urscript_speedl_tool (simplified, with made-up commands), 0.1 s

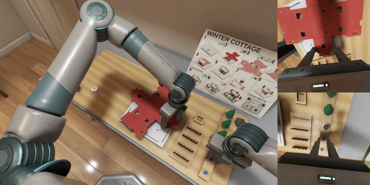R 287 703 132, 0 100 0, 83 0 -56, 29. L 124 693 297, -2 100 -2, 71 3 70, 77. Base. Camera 759, -2 84 54, 100 2 0

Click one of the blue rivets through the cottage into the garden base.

right: speedl(in_tool([-0.002, 0.003, -0.001, 0.00, 0.00, 0.00]), a=5)
right: rq_move(197)
left: speedl(in_tool([-0.062, 0.053, -0.010, -0.09, 0.00, -0.57]), a=5)
left: rq_move(113)
set_base([0.000, 0.000, 0.00])
